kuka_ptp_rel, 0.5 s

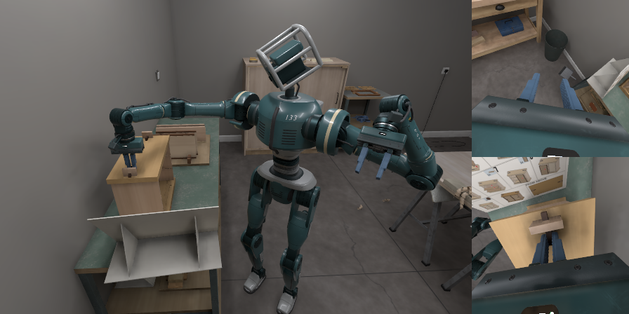R joints 95 47 -82 61 87 -100 -29, 570 -388 306, 2 1 -100, 68 -73 1, 9. L joints 2 74 57 134 91 -107 31, 327 395 463, 72 0 -70, -1 -100 -1, 42. Torso joints 499. Base. Camera 1019 459 840, -70 -52 -49, -60 80 0

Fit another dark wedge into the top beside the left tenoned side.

R: PTP_REL {A1 -0.01, A2 -0.73, A3 0.02, A4 -0.78, A5 -0.11, A6 0.05, A7 -0.06}
R: GRIP(25.9)
